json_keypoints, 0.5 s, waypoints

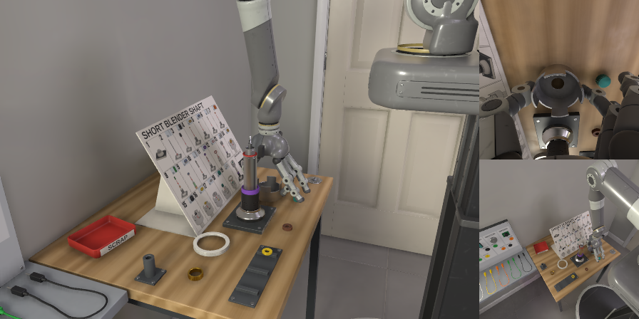R 426 -114 811, -2 0 -100, -99 11 2, 73, tips 0 -52 176, 30 106 170, 0 44 176, -30 106 171. Base. Camera 139 885 1326, 33 -87 -38, -94 -35 -1
{"arm": {"points": [428.7, -114.4, 931.3, 472.1, -119.4, 810.3, 379.8, -109.5, 812.4], "thumb": [0.0, -51.7, 175.8], "index": [30.3, 106.5, 170.0], "middle": [0.0, 44.5, 176.2], "ring": [-30.3, 106.3, 171.4]}, "base": [0.0, 0.0, 0.000]}

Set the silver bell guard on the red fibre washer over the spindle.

{"arm": {"points": [427.2, -109.3, 984.0, 463.4, -113.5, 863.1, 385.2, -105.1, 865.0], "thumb": [0.0, -31.0, 172.8], "index": [30.3, 95.1, 175.5], "middle": [0.0, 14.1, 167.3], "ring": [-30.3, 108.9, 169.6]}, "base": [0.2, 0.0, 0.000]}
